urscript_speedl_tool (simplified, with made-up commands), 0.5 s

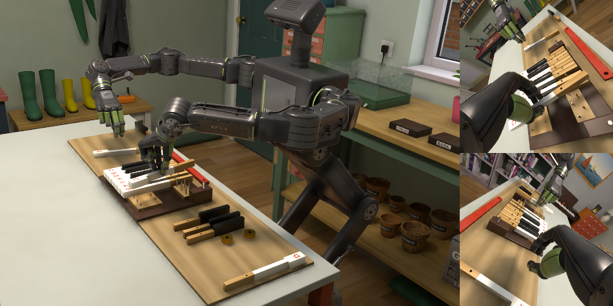R -343 557 1435, 11 98 -18, 45 -21 -87, 19, tips 15 30 124, 24 64 126, 7 63 125, -10 40 66, -22 39 60. L -171 566 1185, -1 100 2, 65 2 -76, 7, tips 15 -36 124, 24 -59 125, 7 -58 125, -10 -42 56, -22 -42 51. Base. Camera 675, 1 40 92, 100 -4 0

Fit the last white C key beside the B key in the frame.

right: speedl(in_tool([0.000, 0.000, 0.000, 0.00, 0.00, 0.00]), a=5)
right: rq_move(204)
right: set_thumb([0.000, 0.000, 0.000])
right: set_index([0.000, 0.000, 0.000])
right: set_middle([0.000, 0.000, 0.000])
right: set_ring([0.000, 0.000, 0.000])
right: set_little([0.000, 0.000, 0.000])
left: speedl(in_tool([0.002, -0.025, 0.040, 0.00, -0.01, 0.21]), a=5)
left: rq_move(255)
left: set_thumb([0.000, 0.000, 0.000])
left: set_index([0.000, 0.000, 0.000])
left: set_middle([0.000, 0.000, 0.000])
left: set_ring([0.000, 0.000, 0.000])
left: set_little([0.000, 0.000, 0.000])
set_base([0.000, 0.000, 0.000])
